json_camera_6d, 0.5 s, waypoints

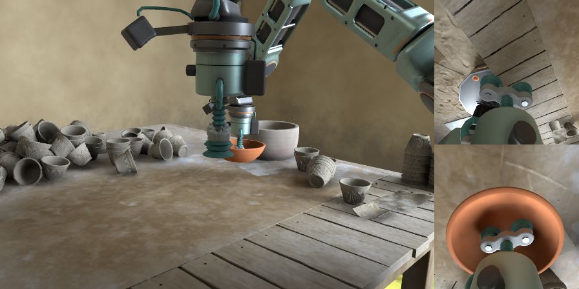R 57 31 1114, -3 97 22, 0 -22 98, 0. L 1 5 468, -2 98 22, 0 -22 98, 40. Camera 323, 2 -98 -22
{"right": {"position": [0.057, 0.031, 1.114], "rotation": [-0.999, -0.032, -0.007, 0.000, -0.220, 0.975], "gripper": 0.000}, "left": {"position": [0.001, 0.005, 0.468], "rotation": [-1.000, -0.022, -0.001, 0.004, -0.218, 0.976], "gripper": 0.040}}

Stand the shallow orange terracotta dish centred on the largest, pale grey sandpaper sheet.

{"right": {"position": [0.127, 0.057, 1.181], "rotation": [-1.000, -0.031, -0.003, 0.003, -0.214, 0.977], "gripper": 0.000}, "left": {"position": [0.001, 0.005, 0.468], "rotation": [-1.000, -0.022, -0.001, 0.004, -0.218, 0.976], "gripper": 0.040}}
